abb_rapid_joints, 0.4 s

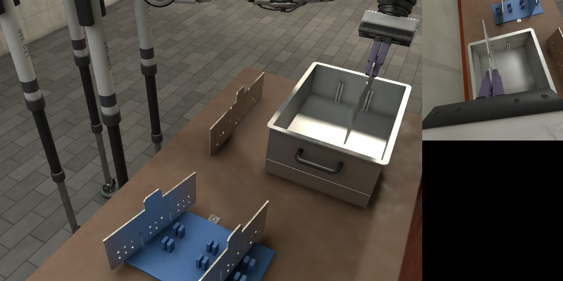R joints -26 82 62 73 73 93 54, 815 -205 257, -16 -61 -78, -97 24 0, 3. Torso joints 630. Base. Camera 662 -1046 688, -19 75 -63, 97 25 1
MoveAbsJ [-25.7,82.3,62.5,72.8,72.9,92.6,54.5], vmax, fine, tool0;
g_MoveTo 2.9;
Set_torso [630.2];
Set_base [0.0,0.0,0.0];

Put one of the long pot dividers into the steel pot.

MoveAbsJ [-26.0,80.3,62.9,73.9,73.2,91.0,54.6], vmax, fine, tool0;
g_MoveTo 0.0;
